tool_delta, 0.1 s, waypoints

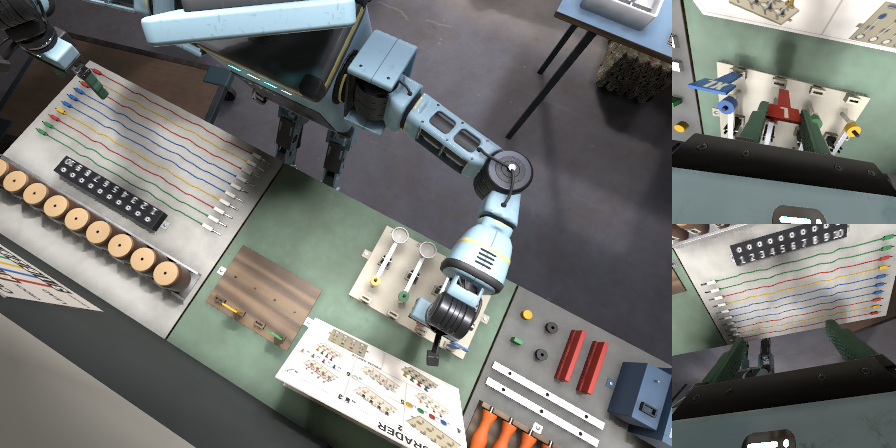R -575 726 569, 0 100 0, -88 0 48, 110. L 218 971 61, 0 100 0, -87 0 50, 43. Base. Camera 1107, 0 95 31, 100 0 0

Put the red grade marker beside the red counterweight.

R500500500500500500500 L505490502500500499491 B499500500
